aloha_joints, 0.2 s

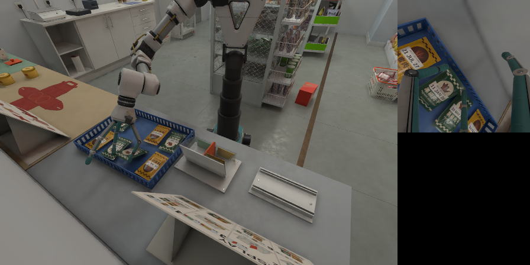R joints 35 43 -46 95 25 -71 116, 710 -357 78, 54 -15 -83, 15 -95 27, 126, tips 0 -50 200, 95 55 195, -41 25 201. Torso joints 417. Base. Camera 1067 83 617, -71 -21 -68, -26 97 -3
[0.615, 0.745, -0.798, 1.653, 0.436, -1.247, 2.022, 0.72, 0.000, -0.050, 0.200, 0.095, 0.055, 0.195, -0.041, 0.025, 0.201, 0.417, 0.000, 0.000, 0.000]

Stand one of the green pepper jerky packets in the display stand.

[0.371, 0.806, -0.750, 1.853, -0.020, -1.108, 2.285, 0.63, 0.000, -0.039, 0.199, 0.095, 0.055, 0.195, -0.032, 0.012, 0.199, 0.417, 0.000, 0.000, 0.000]
